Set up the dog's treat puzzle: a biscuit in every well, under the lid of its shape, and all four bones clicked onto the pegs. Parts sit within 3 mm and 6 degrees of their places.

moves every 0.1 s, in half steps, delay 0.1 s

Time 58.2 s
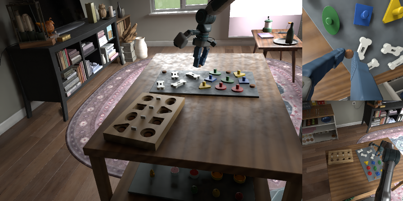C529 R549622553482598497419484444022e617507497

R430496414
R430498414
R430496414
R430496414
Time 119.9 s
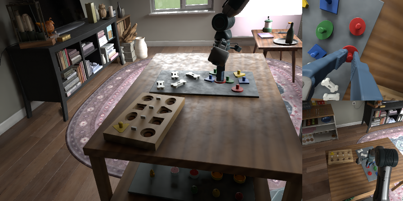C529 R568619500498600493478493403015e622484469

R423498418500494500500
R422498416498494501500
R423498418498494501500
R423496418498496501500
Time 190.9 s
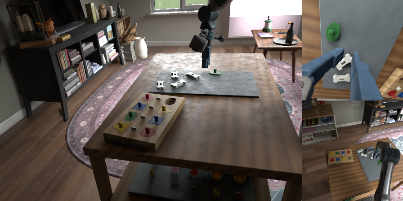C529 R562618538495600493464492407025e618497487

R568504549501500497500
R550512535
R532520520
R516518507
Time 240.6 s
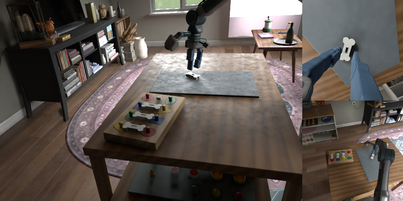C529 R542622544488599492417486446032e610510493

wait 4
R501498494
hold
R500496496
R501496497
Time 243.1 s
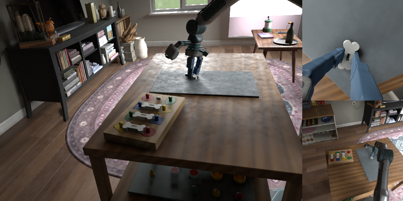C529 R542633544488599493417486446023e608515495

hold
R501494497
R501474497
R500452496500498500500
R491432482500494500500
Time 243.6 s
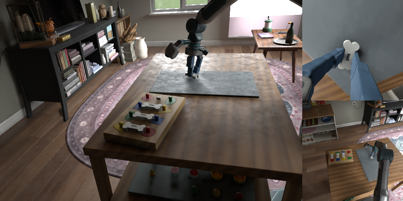C529 R542630544488599493417486446023e608514495

R480430463500490500500
R464450438500484500500
R451478417499480498500
R443496408499478498500
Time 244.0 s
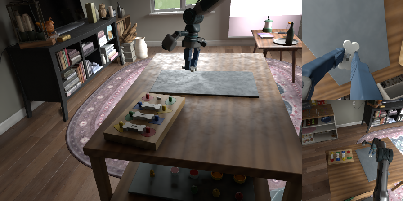C529 R536619535489599492422486439023e609507489

R443498408500476500500
R445498407498476501500
R445496407498478501500
R443498408500478500500
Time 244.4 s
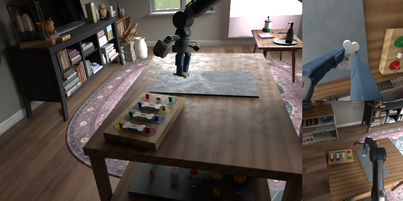C529 R524619516491599490433487427023e602508480

R443496408501476502500
R443496408499476503500
R446496409498476501500
R444498410498478501500
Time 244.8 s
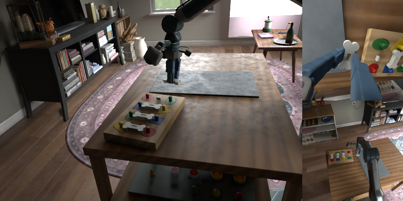C529 R512619498493599489447487416023e595510471

R445498412500478500500
R453500421500484500500
R459504434498490501500
R472512454
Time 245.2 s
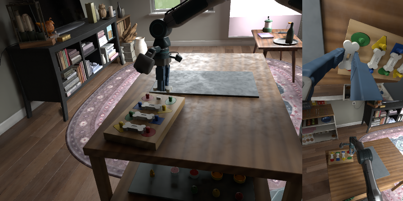C529 R500619480495599488459487410023e588516463

R485518472
R494516487
R500508496
hold
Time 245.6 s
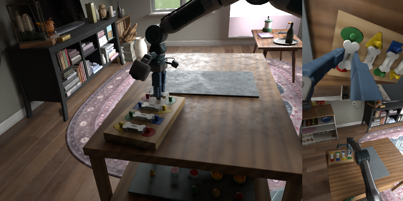C529 R497623475495599487460486410023e585520460

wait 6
R503498501
hold
hold
R503496501
hold
hold
R500500500
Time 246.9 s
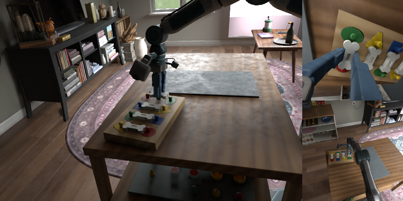C529 R497623475494599487460486410023e585520460

R500502500
R500506500
R502506499
R502506499
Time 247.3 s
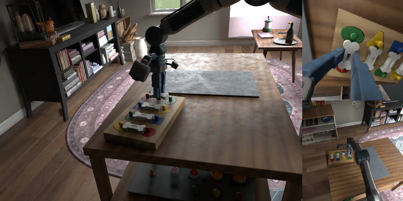C529 R497624475495599487460486410023e585521460

R503506501
hold
hold
hold
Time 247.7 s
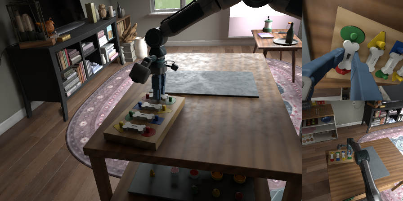C529 R497626475495599487460486410023e584522460

hold
R503500501
R503506501
R503512501
R503514501
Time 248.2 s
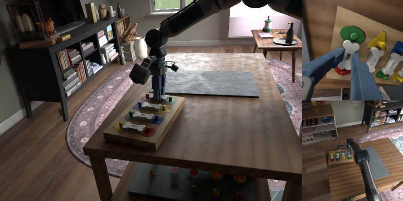C529 R497627475494599487460486410023e584522460

R503518501
R503522501
hold
hold
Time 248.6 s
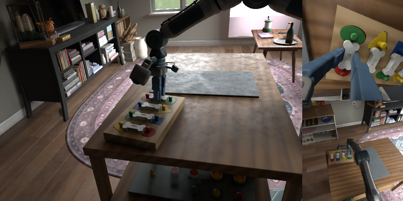C529 R497627475494599488460486410023e584523460

R503510501
R503500501
R503494501
R503492501
hold
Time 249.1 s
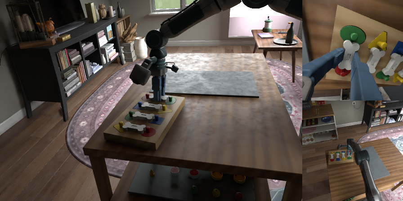C529 R497627475494599487460486410023e584523460

hold
hold
R504496500500500500500
hold
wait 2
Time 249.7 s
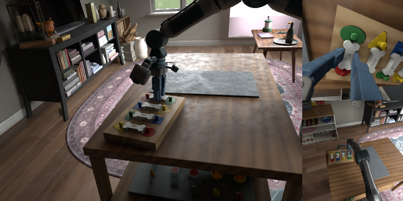C529 R497627475494599487460485410023e584522460

R503496501500500500500
hold
hold
hold
R502496499500500500511
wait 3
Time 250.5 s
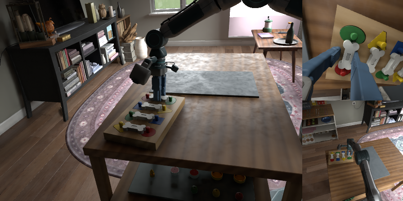C529 R497627475494599487460486410034e584522460

R503494501
R503476501502500499500
R504450500
R509426495
R518418491
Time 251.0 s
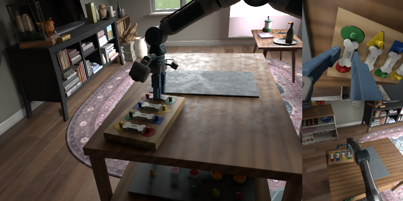C529 R497622475494599488460486409034e585520460

R539418487
R559424485
R569432483
R568442484
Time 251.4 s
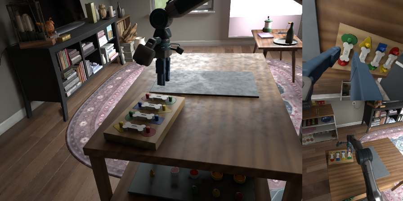C529 R504606473494599488460486409034e593506457

R560454486
R548464489
R535474492
R523482495
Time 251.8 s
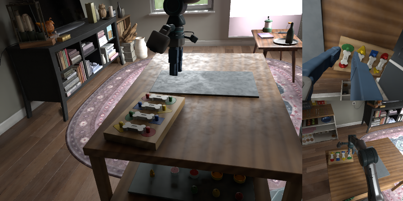C529 R516596470494599488460486409034e604493455

R512490497
hold
hold
hold
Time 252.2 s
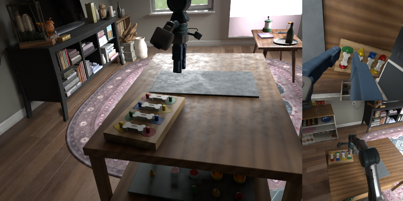C529 R518594469494599488460486409034e606491454

hold
hold
hold
hold
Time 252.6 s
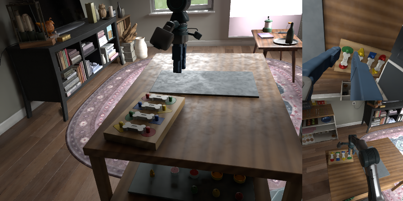C529 R518594469495599488460486409034e606491454

hold
hold
hold
hold
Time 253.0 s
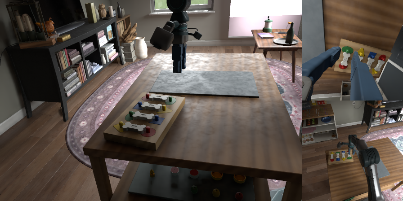C529 R518594469495599488460486409034e606491454

done
